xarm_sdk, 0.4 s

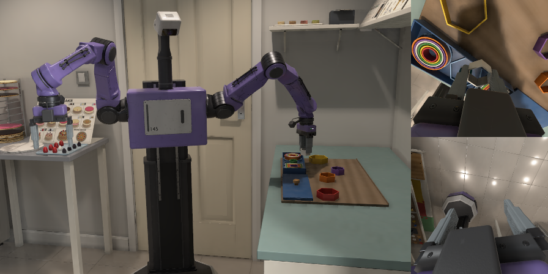R 521 -389 1064, 0 0 -100, 0 -100 0, 94. L 41 650 874, 0 0 -100, 98 19 1, 43. Camera 1881 -90 1344, -97 14 -20, 14 99 -2
right.set_servo_cartesian([520.8, -389.0, 1064.1, 180.0, 0.0, 0.0])
right.set_gripper_position(850)
left.set_servo_cartesian([40.7, 649.7, 874.2, 179.7, -0.2, 100.7])
left.set_gripper_position(389)

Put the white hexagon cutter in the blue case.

right.set_servo_cartesian([521.2, -388.7, 1063.8, 180.0, 0.0, 0.0])
left.set_servo_cartesian([18.9, 599.5, 856.9, 179.7, 0.0, 101.9])
left.set_gripper_position(300)
